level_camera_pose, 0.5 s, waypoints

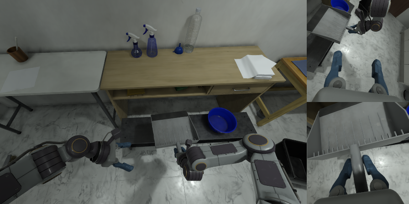R 138 714 149, -9 78 62, 99 0 15, 21. L -91 500 86, 73 69 1, 21 -21 -96, 72. Base. Camera 1376, 0 84 54, 100 0 0
R535678287491578562599500515021 L477625271573569501521479404072 B500500500

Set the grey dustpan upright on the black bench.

R535690287490578561599500516000 L477637271573569501521479404072
